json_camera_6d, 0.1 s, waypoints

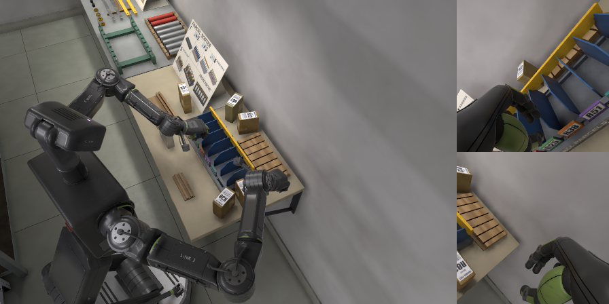R 152 132 1224, -1 58 82, 73 -55 40, 26, tips 15 26 125, 24 67 125, 6 67 125, -10 40 66, -22 39 59. L -130 -66 1517, -1 34 94, -88 44 -17, 19, tips 15 -30 124, 24 -63 125, 7 -64 126, -10 -41 66, -22 -39 59. Base. Camera 1326, 1 -59 -81
{"right": {"position": [0.152, 0.132, 1.224], "rotation": [-0.681, -0.601, 0.419, 0.733, -0.553, 0.396], "gripper": 0.026, "thumb": [0.015, 0.026, 0.125], "index": [0.024, 0.067, 0.125], "middle": [0.006, 0.067, 0.125], "ring": [-0.010, 0.040, 0.066], "little": [-0.022, 0.039, 0.059]}, "left": {"position": [-0.130, -0.066, 1.517], "rotation": [0.471, 0.830, -0.298, -0.882, 0.438, -0.173], "gripper": 0.019, "thumb": [0.015, -0.030, 0.124], "index": [0.024, -0.063, 0.125], "middle": [0.007, -0.064, 0.126], "ring": [-0.010, -0.041, 0.066], "little": [-0.022, -0.039, 0.059]}, "base": [0.000, 0.000, 0.000]}

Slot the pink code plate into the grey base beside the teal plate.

{"right": {"position": [0.153, 0.133, 1.224], "rotation": [-0.669, -0.608, 0.427, 0.743, -0.547, 0.386], "gripper": 0.026, "thumb": [0.015, 0.026, 0.124], "index": [0.024, 0.068, 0.125], "middle": [0.006, 0.067, 0.125], "ring": [-0.010, 0.040, 0.066], "little": [-0.021, 0.039, 0.058]}, "left": {"position": [-0.172, -0.124, 1.559], "rotation": [0.453, 0.834, -0.316, -0.891, 0.417, -0.179], "gripper": 0.019, "thumb": [0.015, -0.030, 0.124], "index": [0.024, -0.064, 0.125], "middle": [0.006, -0.064, 0.126], "ring": [-0.010, -0.040, 0.066], "little": [-0.021, -0.039, 0.059]}, "base": [0.000, 0.000, 0.000]}
